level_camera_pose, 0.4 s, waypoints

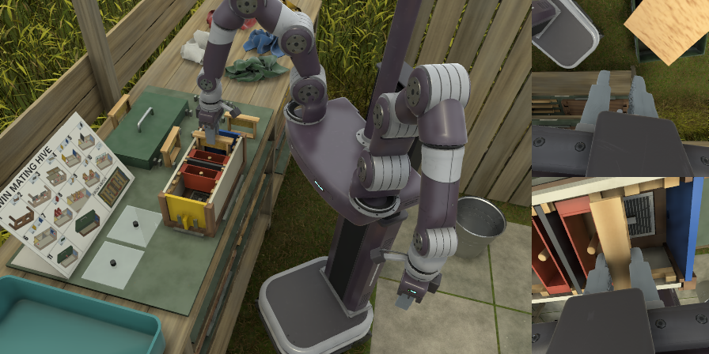R -146 951 1065, -1 100 -4, 27 4 96, 23. L 337 881 465, 1 100 0, -44 0 -90, 24. Base. Camera 1151, 2 73 68, 100 -3 0
R464738516499600496527504596023 L584720366501600500456500410024 B500500500

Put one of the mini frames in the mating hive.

R463746516495600492527509596000 L584720366501600499456500410024
